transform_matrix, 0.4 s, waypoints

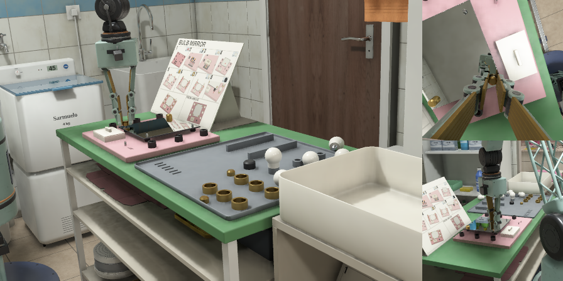R 447 -376 67, 0 0 -100, -87 50 0, 18. Base. Camera -164 -1891 430, 50 82 -27, 84 -53 -7
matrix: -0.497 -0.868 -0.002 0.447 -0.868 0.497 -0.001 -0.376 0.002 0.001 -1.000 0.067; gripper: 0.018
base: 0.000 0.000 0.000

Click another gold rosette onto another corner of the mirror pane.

matrix: -0.497 -0.868 0.000 0.447 -0.868 0.497 -0.003 -0.375 0.003 -0.002 -1.000 0.058; gripper: 0.009
